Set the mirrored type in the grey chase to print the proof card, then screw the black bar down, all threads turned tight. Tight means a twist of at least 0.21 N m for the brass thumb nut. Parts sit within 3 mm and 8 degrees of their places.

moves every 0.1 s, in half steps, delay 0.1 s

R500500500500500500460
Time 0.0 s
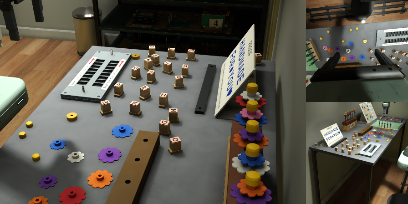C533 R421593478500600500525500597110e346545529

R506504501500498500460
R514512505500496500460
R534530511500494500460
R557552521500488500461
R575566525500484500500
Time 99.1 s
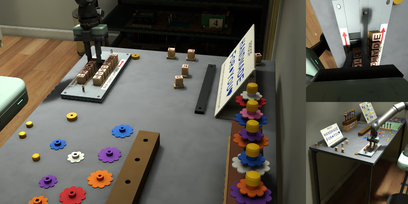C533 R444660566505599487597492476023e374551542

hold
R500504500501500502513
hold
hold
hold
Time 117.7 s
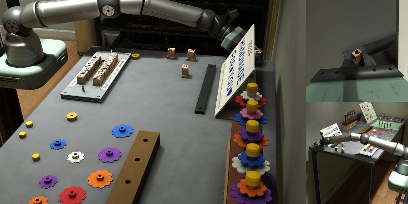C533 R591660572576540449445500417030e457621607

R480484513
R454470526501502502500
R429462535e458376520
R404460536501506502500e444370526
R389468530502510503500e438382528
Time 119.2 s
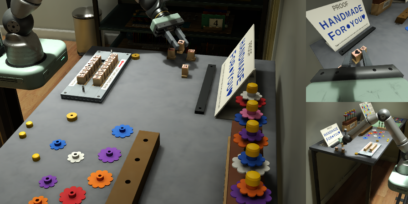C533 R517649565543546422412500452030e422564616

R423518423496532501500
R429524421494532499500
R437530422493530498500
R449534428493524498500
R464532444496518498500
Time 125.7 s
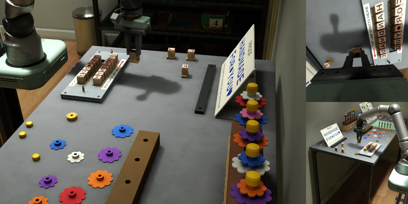C533 R479647553500600500415500553023e402557591

R457500533500608500500
R459500535501608502500
R459500532501608502500
R459500532500608500500
R457500533500606500500
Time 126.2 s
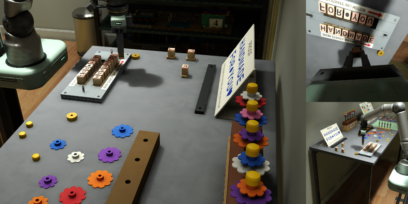C533 R467647562500600500503500600023e394551602

R457500533500606500500
R460500533502608499500
R460500533502610499500
R459500532501608502500
R460504531501598502500
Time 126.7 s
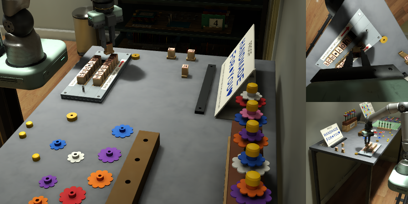C533 R454647573500600500592500540023e382546611

R465508527500588500500
R475510520500568500500
R484510512501544502500
R492506506501522502500
R497504502500508500500
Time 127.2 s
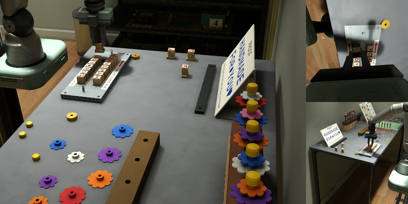C533 R447649578500600500597500477023e377546613

hold
hold
hold
R499516498
R499534498
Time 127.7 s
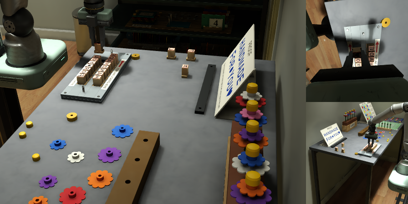C533 R447651578500600500597500475023e378546613

R499538498
R499534498
R500528500
R500522500
R500514500
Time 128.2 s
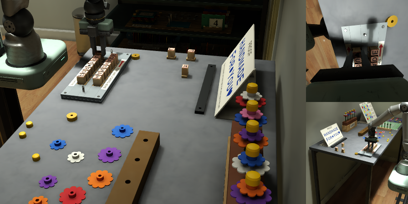C533 R447659578500600500597500475023e382547611

R500508500
hold
hold
R500502500500500500513
hold
R500502500
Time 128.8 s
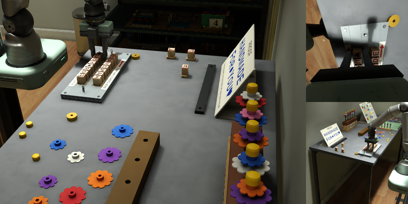C533 R447660578500600500597500475036e383547611

hold
R500492500
R500478500
R506472498
R518478497
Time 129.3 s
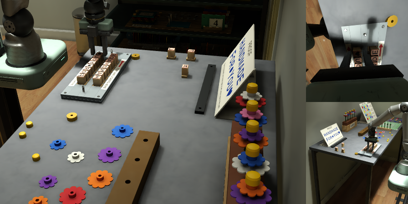C533 R447657578500600500597500475036e381546612

R547484492500500497500
R582488485499500496500
R608494479498500494500
R620498478498500494500e578528467
R621498477498500494500
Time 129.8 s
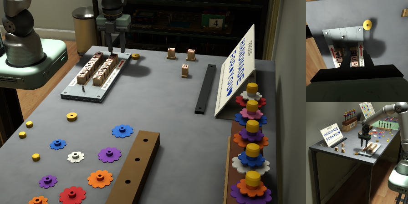C533 R470654574503600499597496475036e396551607

R623500476498500491500
R624500477498500491500
R624500477498500491500
R626502476
R624500477498500494500
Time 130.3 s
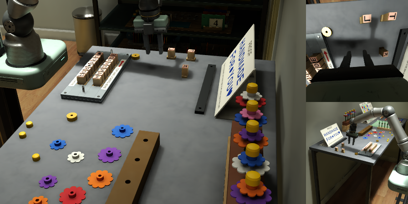C533 R504654567509600498596491475036e419564599

R626500476498500491500
R623502476498500491500
R616510476497500492500
R605520479497500492500
R589528484
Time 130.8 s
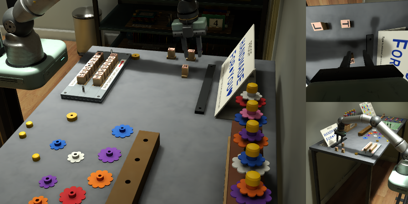C533 R536656561515599496596484475036e442591593

R566536487499500496500
R541536491
R519522495
R507510499
hold
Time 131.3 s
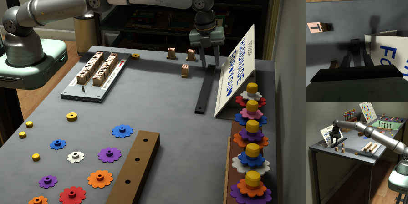C533 R546663559517598496595483475036e451610591

R500500500
hold
hold
R500510500
R500520497501500502500
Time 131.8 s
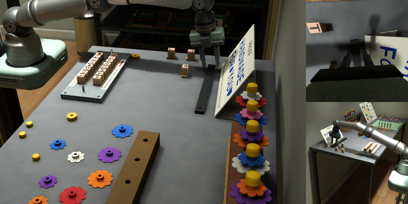C533 R546663559517598496595482475036e451610591

R500522497
R499520498500500503500
R498512501
hold
R500502500
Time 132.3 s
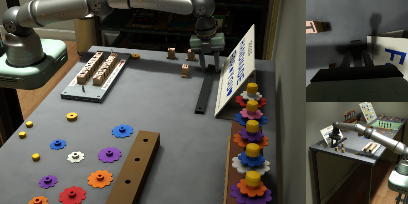C533 R546668559515599496596484475036e452613590

R500500500500500500464
hold
hold
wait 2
R497490500
R494480502
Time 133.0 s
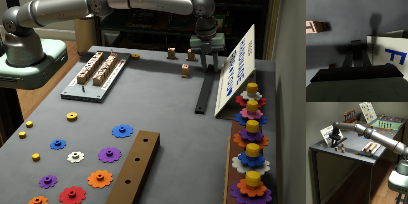C533 R546668559515599496596484475027e452613590

R490466503
R487458503
R484454502
R482458503
R485470504
